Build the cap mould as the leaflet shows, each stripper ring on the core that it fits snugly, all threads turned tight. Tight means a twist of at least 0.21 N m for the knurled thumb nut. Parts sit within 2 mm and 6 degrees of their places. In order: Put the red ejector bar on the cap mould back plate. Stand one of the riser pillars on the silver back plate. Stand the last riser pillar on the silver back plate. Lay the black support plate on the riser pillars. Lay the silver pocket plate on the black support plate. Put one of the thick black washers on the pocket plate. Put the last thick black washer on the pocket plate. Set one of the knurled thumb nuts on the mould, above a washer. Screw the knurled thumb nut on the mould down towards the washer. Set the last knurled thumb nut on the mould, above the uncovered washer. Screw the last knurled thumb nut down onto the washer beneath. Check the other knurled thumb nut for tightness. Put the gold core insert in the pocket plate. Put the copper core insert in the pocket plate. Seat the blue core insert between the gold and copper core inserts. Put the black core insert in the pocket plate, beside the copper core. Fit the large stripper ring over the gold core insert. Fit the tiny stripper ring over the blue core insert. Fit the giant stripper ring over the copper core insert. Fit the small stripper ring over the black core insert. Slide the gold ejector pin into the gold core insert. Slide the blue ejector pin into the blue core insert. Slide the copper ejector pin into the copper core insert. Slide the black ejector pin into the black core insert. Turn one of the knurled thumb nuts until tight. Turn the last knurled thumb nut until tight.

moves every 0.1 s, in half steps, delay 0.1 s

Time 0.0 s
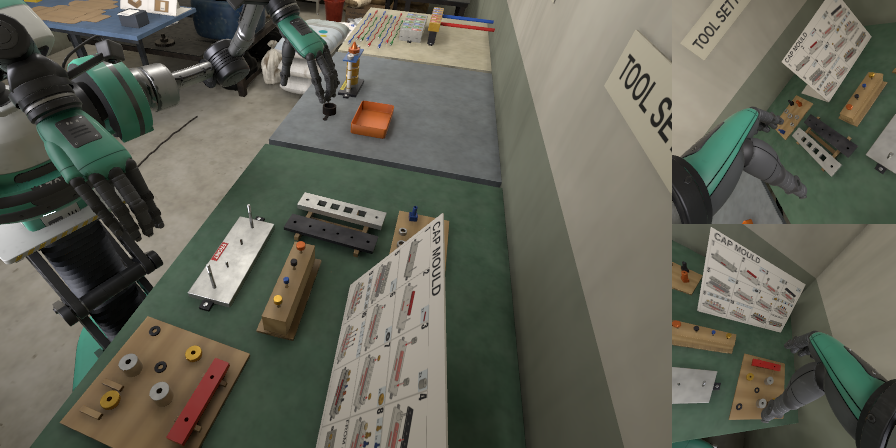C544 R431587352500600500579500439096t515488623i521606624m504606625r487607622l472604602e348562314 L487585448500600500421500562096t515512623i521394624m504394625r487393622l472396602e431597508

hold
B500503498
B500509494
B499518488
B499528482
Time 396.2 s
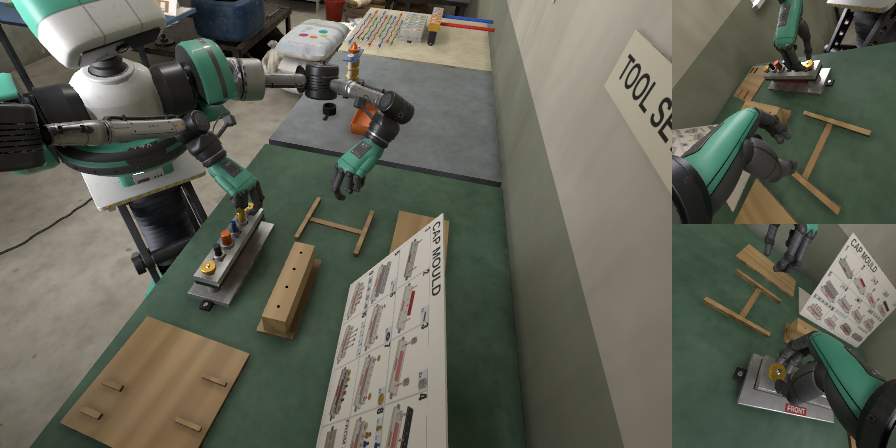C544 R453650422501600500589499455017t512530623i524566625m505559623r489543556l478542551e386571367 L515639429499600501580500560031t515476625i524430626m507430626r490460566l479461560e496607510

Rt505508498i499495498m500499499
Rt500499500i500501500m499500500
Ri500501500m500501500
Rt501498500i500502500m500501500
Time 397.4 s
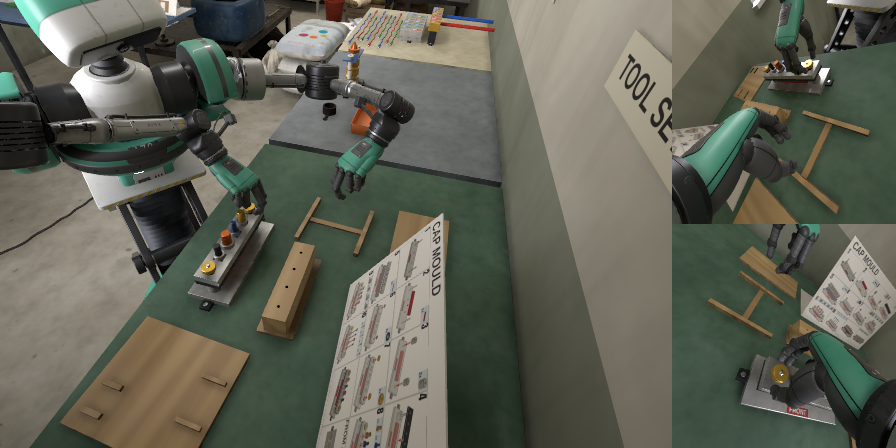C544 R454650424501600500594499466039t514519625i524574625m506574625r490540564l478540558e384571365 L516639429499600500580501560031t515476625i524430626m507430626r490460566l479461560e496607510

R499500498500420500500e448506458
R497500499500416500500r500500501
R499498498500418500500
R501500497502422499500
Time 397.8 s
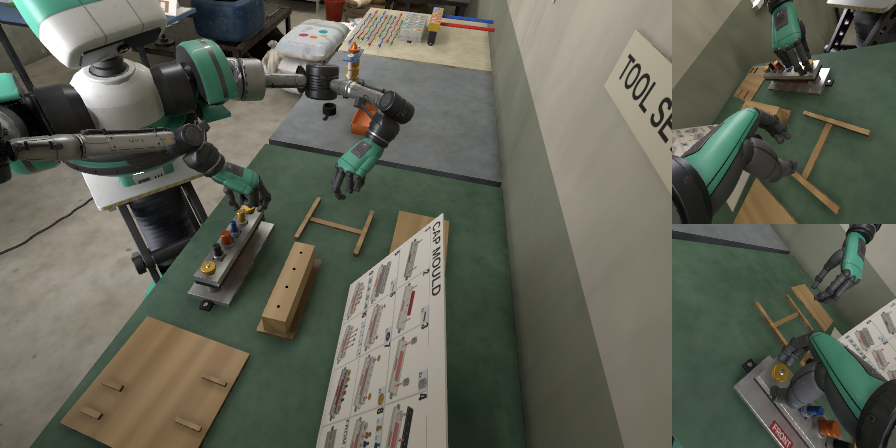C544 R453650423500600500597500525041t514519625i524575625m506575625r490540566l479540559e375573358 L515639429499600501580501560031t515476625i524430626m507430626r490460566l479461560e496607510

R501498497502428499500
R502498499502432499500
R502498499502442499500t501506500i500495500m500496500e498576477
R500500500502468499500m500495500
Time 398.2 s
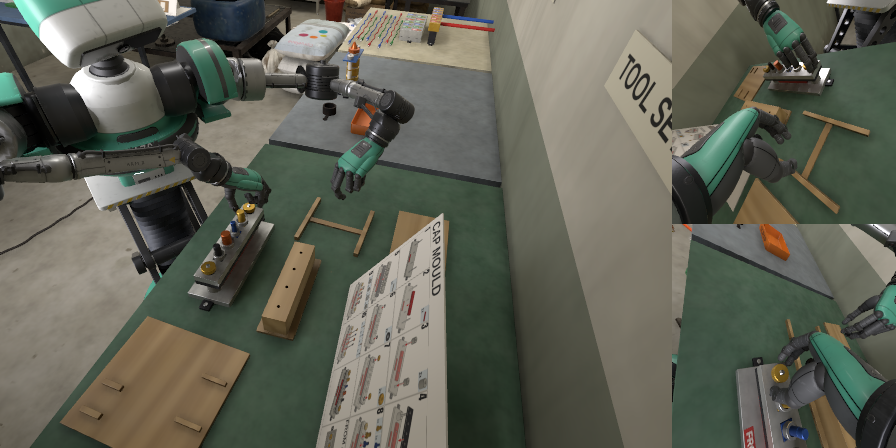C544 R454649423500600501573499568039t515519625i524574625m506574625r490540566l479540559e373583354 L516639429499600500580501560031t515476625i524430626m507430626r490460566l479461560e496607510

Rt500506500i500495500m500495500
Rt500505500i500495500m500495500
Rt500505500i500495500m500495500
Rt500505500i500495500m500495500
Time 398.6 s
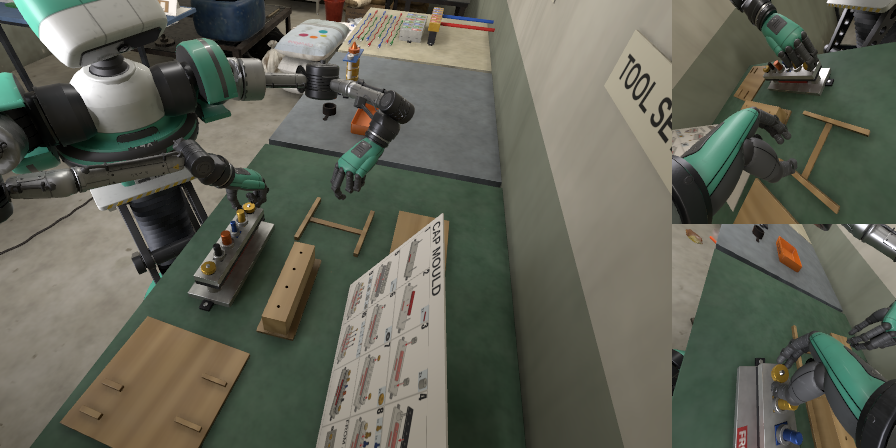C544 R454649423501600501570499571026t515526625i524567625m506568625r490540566l479540559e373586353 L516639429499600500580501560031t515476625i524430626m507430626r490460566l479461560e496607510

Rt500501500i500495500m500499500
Rt500504499i500498499m500498499
Rt501516495i499493498m500492497r500500498l500500499
Rt502524492i498490497m500488496r500500497l500500497
R499500498500504500500i498489497
R500500500500518500500m499489496r500500497
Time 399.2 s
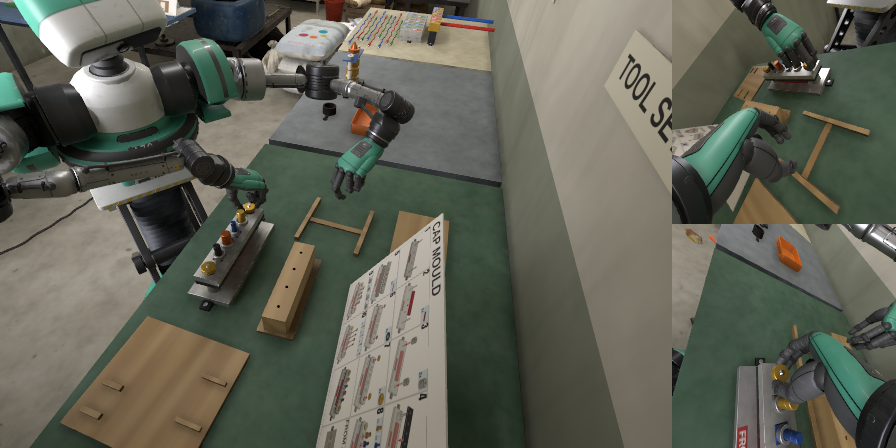C544 R454650423501600501572499569021t515529624i524565625m507566626r490540563l478540556e373585353 L516639429499600501580501560031t515476625i524430626m507430626r490460566l479461560e496607510

R500498500500530500500i498488496r500500497l501501498
R500498500500534500500m499488495l501501498
R502500499500536500500t505524492i498488496m500487495r500500497l501501498
R502498499498536501500t507528490i498487496m500485494l500501498
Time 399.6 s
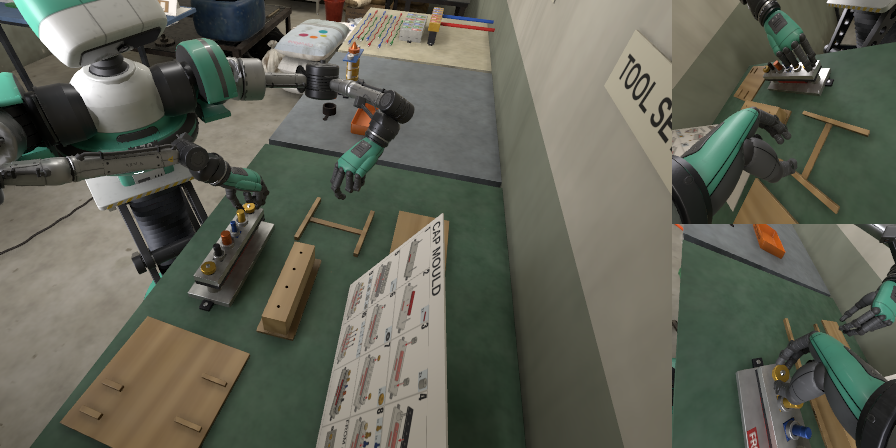C544 R454650424501600501586499552021t511529624i524564625m506566625r490540560l479541554e373579355 L515639429499600500580501560031t515476625i524430626m507430626r490460566l479461560e496607510

R501498497498536501500t509530488i497486495m499484493r500501497l500500498
R501500497498536501500t511530488m499483493l500500498
R501498497500532500500t513530488r500501498l500501498
R502498495t515530488r500501498
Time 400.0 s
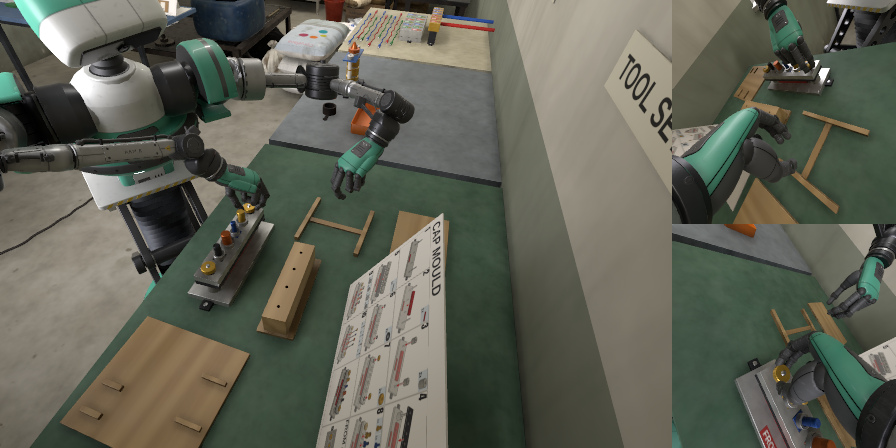C544 R454650424501600501596499530020t507530623i524563625m507567626r490541557l478541552e374575357 L516639430499600500580501560031t515476625i524430626m507430626r490460566l479461560e496607510

Re503492505
Rt518531488m498482492r500502499
hold
Rt512519495i498492498m499489496r500501500
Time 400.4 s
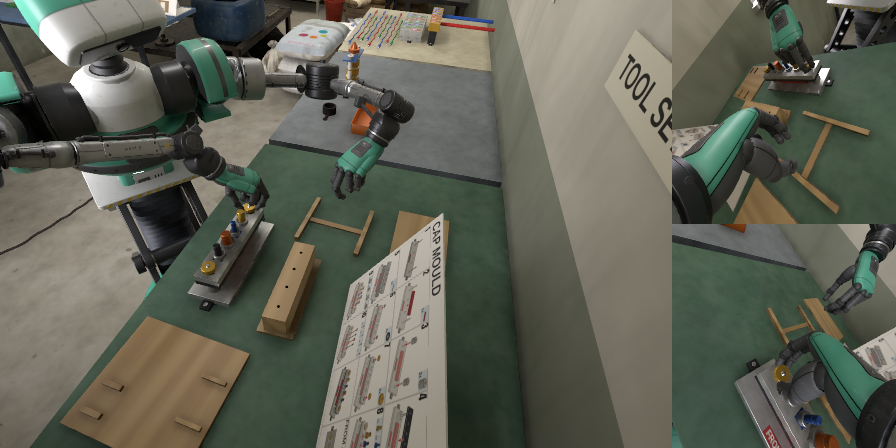C544 R454650424501600501596499528020t507530624i524563625m506567626r490543556l478542551e374574357 L516639430499600500580501560031t515476625i524430626m507430626r490460566l479461560e496607510

Rt502503500i500499500m501498500r500499500
Rt500499500i500501500m501501500
Rt500499500i500502500m500501500
Rt500499499i499501499m500502499
R499500498500502500500t500498500i499501500m500503500
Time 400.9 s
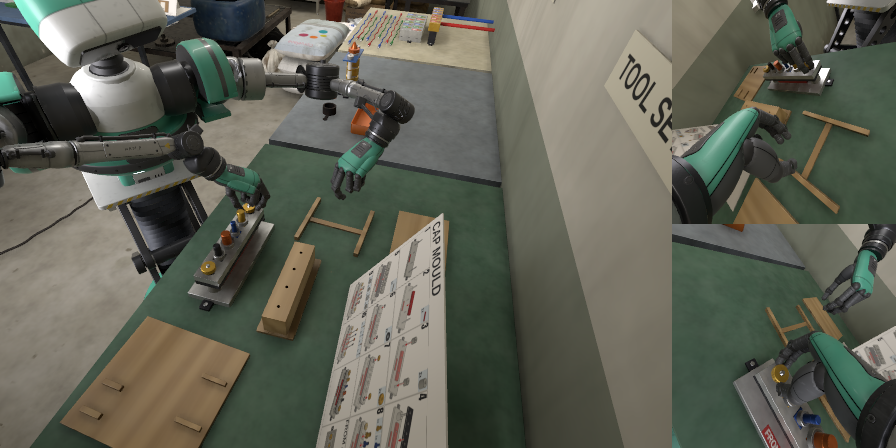C544 R454650423501600501596499527024t507528624i525566625m507569626r490542556l478542551e374574357 L516639429499600501580501560031t515476625i524430626m507430626r490460566l479461560e496607510

Rt502492500i499507500m500507500r500499502l500499502
Rt505492501i499509500m499505500r500499503
Rt506494501i499508500m499502500r500499507l501498506
Rt505498500i500502500l500499503
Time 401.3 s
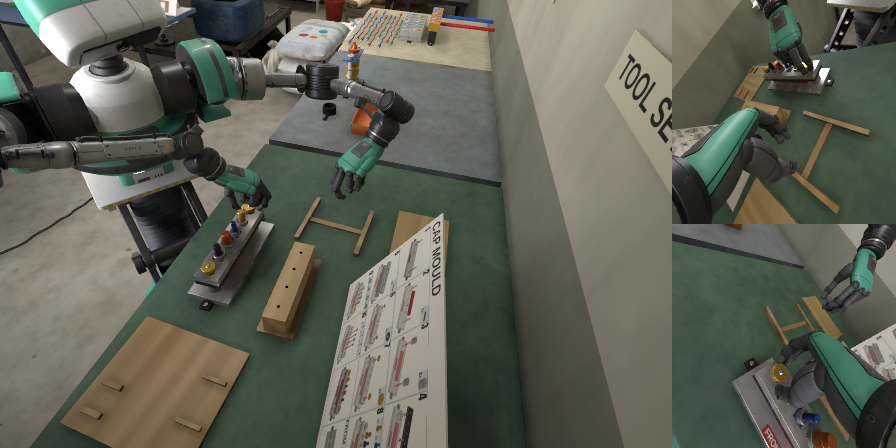C544 R454650423501600501596499527038t510521624i524573625m507574626r490541558l478541553e374574357 L516639429499600501580501560031t515476625i524430626m507430626r490460566l479461560e496607510

R499490503t503500500
R498470501t502500500i500498500r500500502l501499503
R495452489r500500502
R488438466t501500500r500500502l501499503
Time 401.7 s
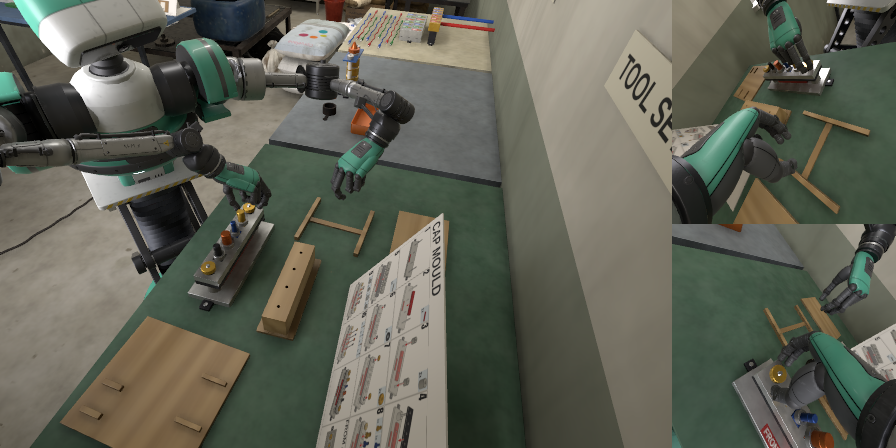C544 R453644422501600501596499527038t514520624i524573625m506574626r490540564l479539558e372572357 L516639429499600500580501560031t515476625i524430626m507430626r490460566l479461560e496607510

R480438441500498500500t501499500i500501500m500501499r500500502
R471456418500496500500l500500501
R467476405500500500500t500499500e414512471
R465488401500508500500e416510479
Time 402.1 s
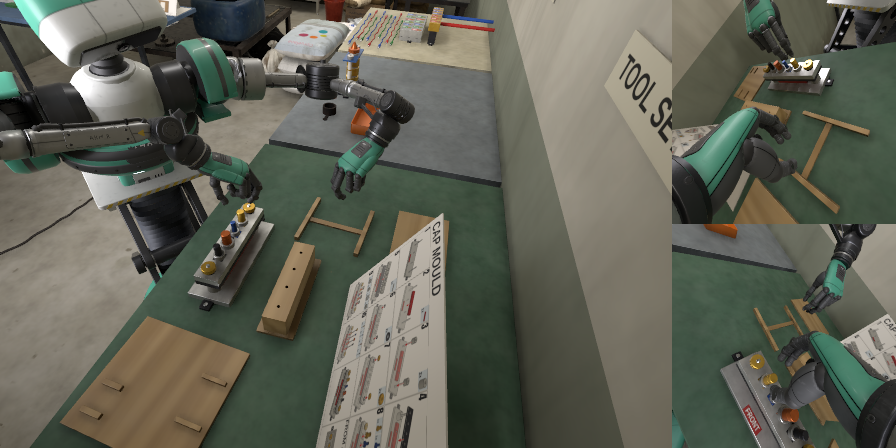C544 R449635409501600501596499528040t515519624i524574625m506574625r490540566l479539559e355572351 L516639429499600500580501560031t515476625i524430626m507430626r490460566l479461560e496607510

R467498400499510503500
R470508399499502503500
R478518404500492500500
R484526417500482500500
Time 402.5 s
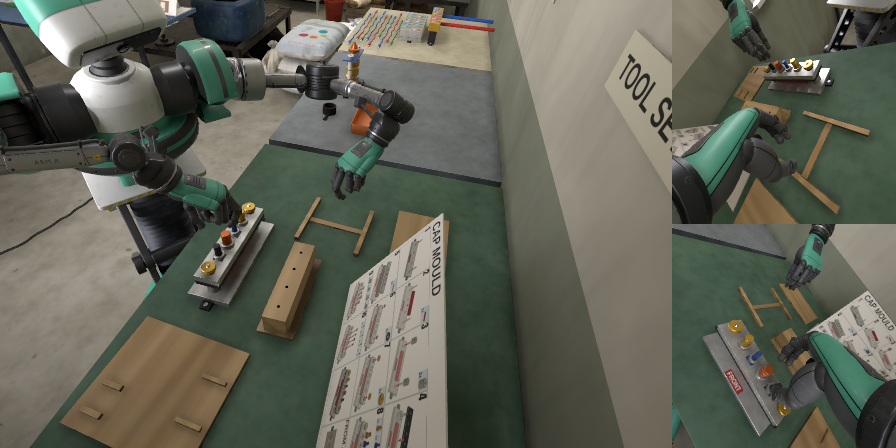C544 R442635387501600501597499525040t515519624i524574625m506575625r490540566l479539560e340578347 L516639429499600500580501560031t515476625i524430626m507430626r490460566l479461560e496607510

R491530436500480500500
R496526464498486501500
R498520487498494501500
R499512498
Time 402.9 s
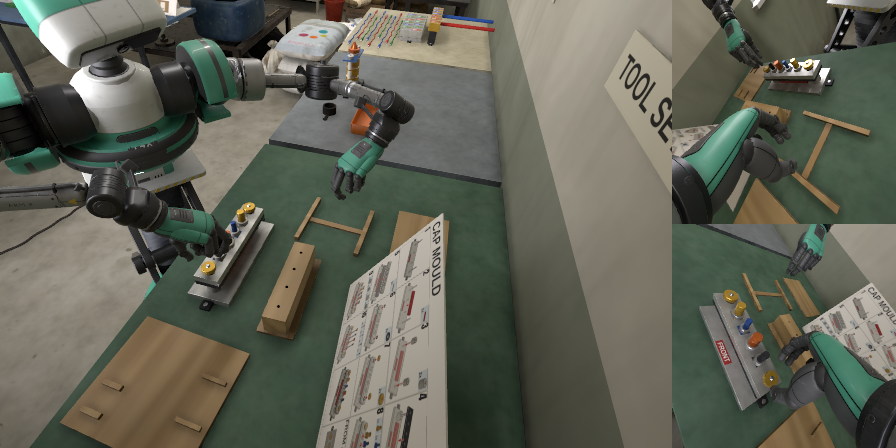C544 R441641375501600501593499536040t515519624i524574625m506575625r490540566l479539560e337585345 L516639429499600501580501560031t515476625i524430626m507430626r490460566l479461560e496607510

R500506500
R500502500
hold
hold
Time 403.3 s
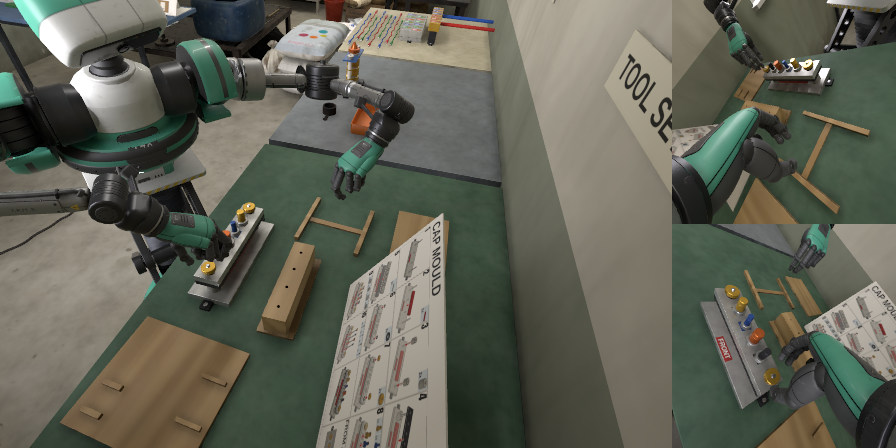C544 R441642375501600501593499536040t515519624i524574625m506575625r490540566l479539560e337585345 L516639429499600501580501560031t515476625i524430626m507430626r490460566l479461560e496607510

hold
hold
R500516500e504500500
R501532497e504508498
R501536497e501512497
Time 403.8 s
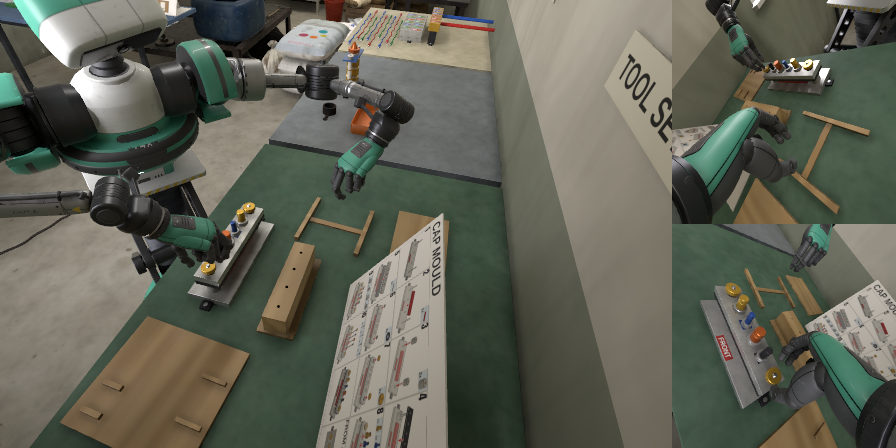C544 R441647375501600501593499536040t515519624i524574625m506575625r490540566l479539560e338586345 L516639429499600500580501560031t515476625i524430626m507430626r490460566l479461560e496608510

R499530498499498498500t500503500i500498500m500498500e499510498
R498518501t500505500i500496500m500496500
R498506501500500500500t500505500i500496500
Rt500505500i500496500m500496500
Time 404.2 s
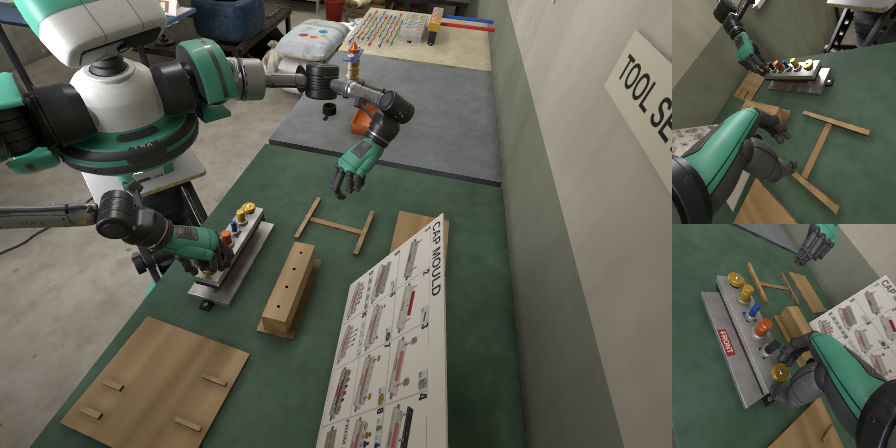C544 R441650375501600501593499536033t515523624i524571625m506571625r490540566l479539560e338587345 L516639429499600501580501560031t515476625i524430626m507430626r490460566l479461560e496607510

Rt500504500i500496500m500496500
Rt500504500i500496500m500496500
Rt500504500i500496500m500496500
Rt500504500i500501500m500496500
Rt500504499i499498500m500498500
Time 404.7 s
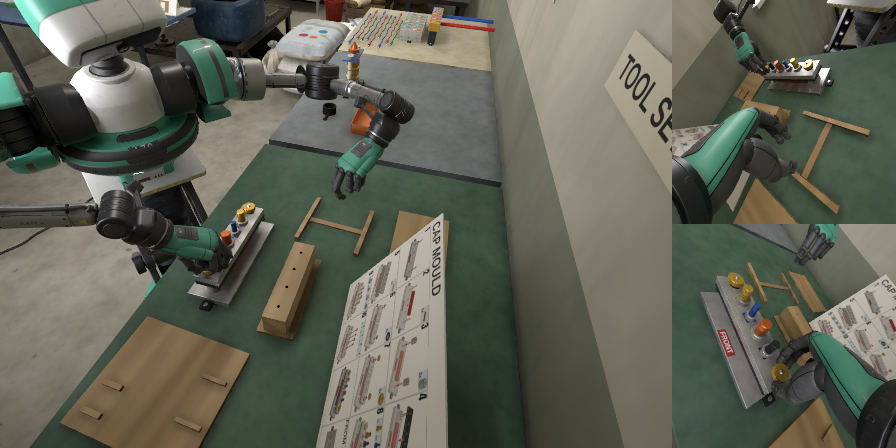C544 R441650375501600501593499536025t515528625i524569625m506567625r490540566l479539560e338587345 L516639429499600501580501560031t515476625i524430626m507430626r490460566l479461560e496607510

Rt501516495i499492498m500494497r500500498l500500498
Rt502522493i498488497m499491496r500500497
Rt502520493l501500497
R500498500500504500500t502520493i498488496m500490496r500500497l501501497
R500498500500522500500i499488497r500500497
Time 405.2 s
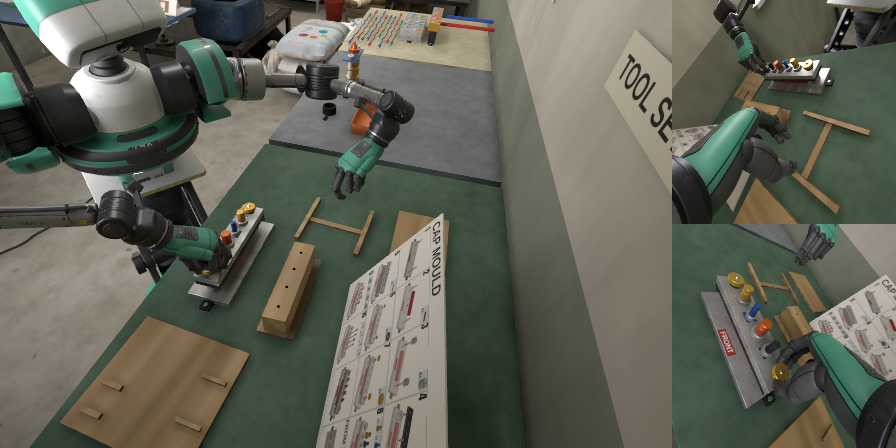C544 R441650375501600501594499535022t515530624i523567625m506566625r490540563l479539556e338587345 L516639429499600501580501560031t515476625i524430626m507430626r490460566l479461560e496607510

R500498500500542500500t503523492i499486496m500488496l500500498
R500498500500550500500t504522493i498488497m499489496r500500497l500500498
R498498501500552500500t506523492i498488497m499488496l500500498
R498498501500554500500t508526490i497487496m499487495r500500497l500501498e512478505
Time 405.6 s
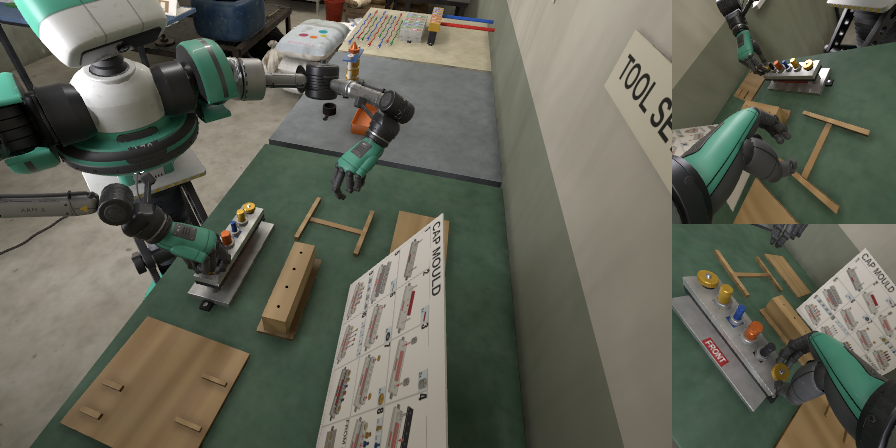C544 R441650375501600500600499502020t510530624i525566625m506566625r491540560l479540554e338583346 L516639429499600501580501560031t515476625i524430626m507430626r490460566l479461560e496607510

R501498502500554500500t510529489i497484495m500486494l500501498
R501498502500554500500t512528489r499501498
R500498500500550500500l500501499
R499498498500532500500t513529488i497486495m499485494l500501499
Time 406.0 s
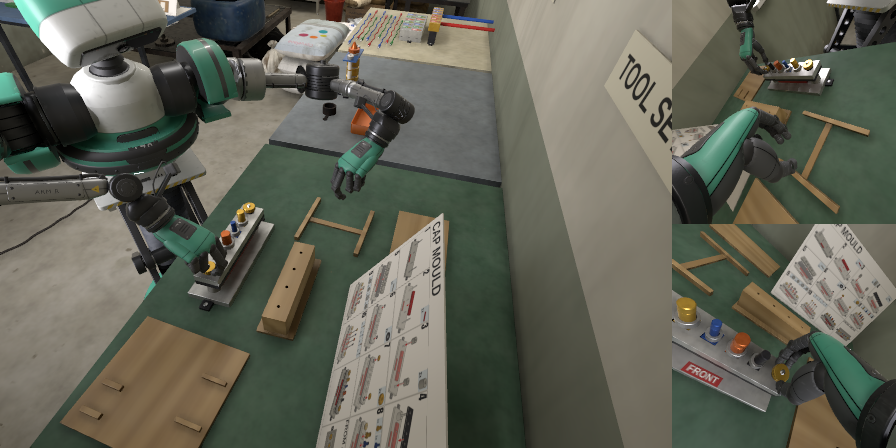C544 R441650375502600500594498465020t509530623i525565625m507566625r490541557l479541552e342581346 L516639429499600500580501560031t515476625i524430626m507430626r490460566l479461560e496607510

Rt514529488r500501499
hold
hold
R499498498500516500500t515529488i496486495r500502499
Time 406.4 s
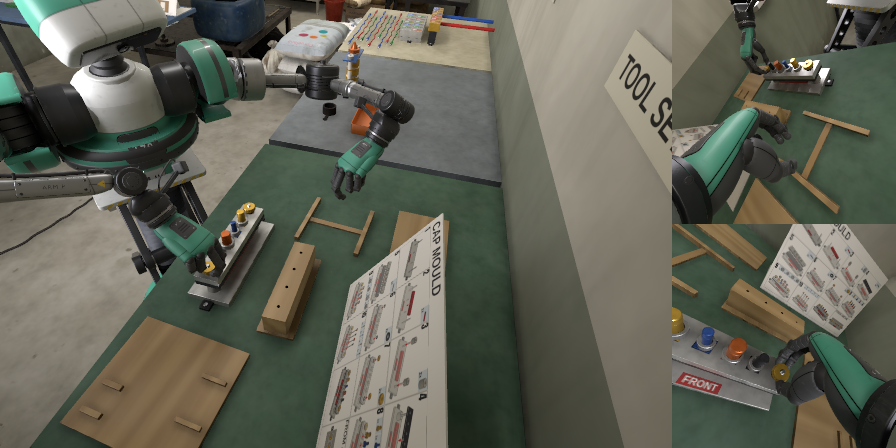C544 R441650375502600500592498461020t510531623i526565625m507566625r490542556l478542551e343581346 L516639429499600500580501560031t515476625i524430626m507430626r490460566l479461560e496607510

R499498498501530502500
R499498498501534502500e529488504
R499498498500532500500
R499498498498520501500t515529488i496485495m499484493
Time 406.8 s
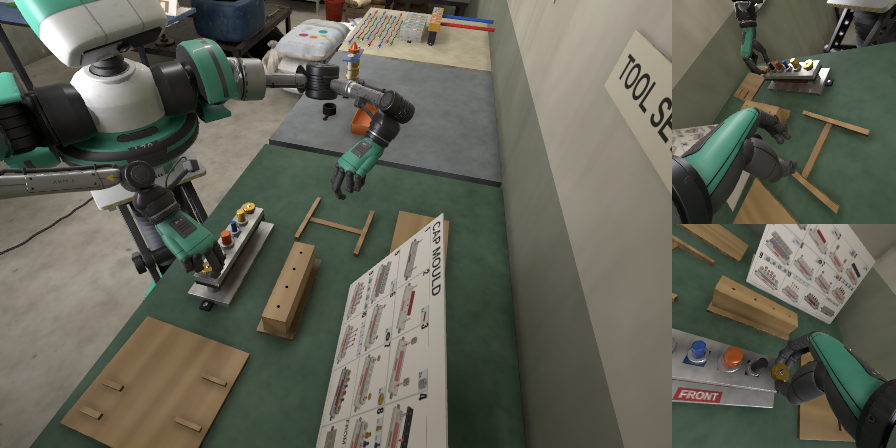C544 R441650375502600500580499440020t511530624i525565625m507567625r490543556l478542551e348580347 L516639429499600500580501560031t515476625i524430626m507430626r490460566l479461560e496607510

hold
R499498498500504500500
hold
hold
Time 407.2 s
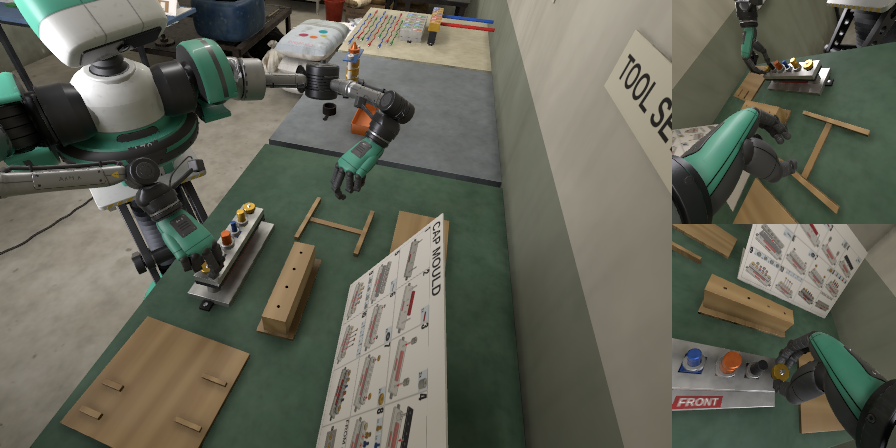C544 R441650375501600500579499439020t515530624i525565625m507566625r490543556l478542551e349580347 L516639429499600501580501560031t515476625i524430626m507430626r490460566l479461560e496607510

hold
Rt510526490i497486496m499487495
Rt504511497i498494498m499495498
Rt499500500i500501500m500501500
